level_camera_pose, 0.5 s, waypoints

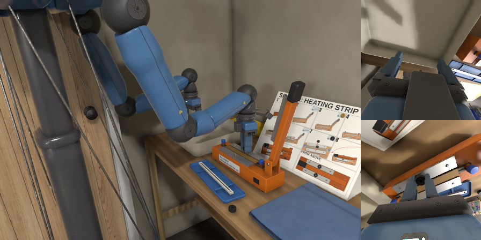R 229 476 936, 0 100 0, 18 1 -98, 24. L 24 434 1171, 0 100 0, 53 0 -85, 94. Base. Camera 1347, -3 34 94, 100 8 0
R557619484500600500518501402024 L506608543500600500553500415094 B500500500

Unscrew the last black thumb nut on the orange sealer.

R557619484499600500538501408039
